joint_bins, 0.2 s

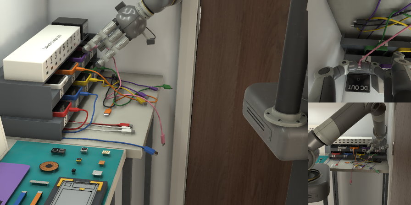R joints 5 47 55 101 -30 12 -116, 579 508 962, 22 70 -68, -96 28 -2, 4, tips 0 -15 158, 30 102 174, 0 12 160, -30 98 175. Torso joints 708. Base. Camera -944 607 1415, 90 -17 -39, -16 -99 4

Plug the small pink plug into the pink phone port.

129 128 128 129 128 128 128 0 128 125 130 128 127 129 128 132 131 128 126 128 128 128 128 128
